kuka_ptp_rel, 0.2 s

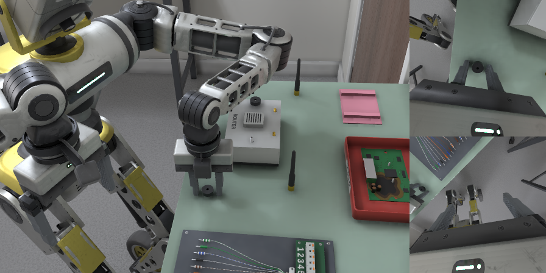R joints 130 60 -95 124 -56 103 -113, 301 -221 213, 0 0 -100, 0 -100 0, 110. L joints 80 26 -84 119 -97 96 31, 332 49 15, 0 0 -100, 87 49 0, 38. Torso joints 288. Base. Camera 733 -459 725, -46 60 -66, 82 56 -7

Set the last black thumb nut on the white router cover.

L: GRIP(19.8)
